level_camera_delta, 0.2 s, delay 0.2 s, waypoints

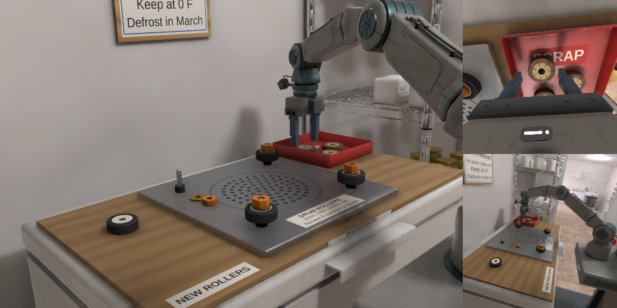R 190 322 1255, 0 100 0, 75 0 66, 70. Camera 381, -1 27 96, 100 4 0

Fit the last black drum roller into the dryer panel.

R415447406500499500500
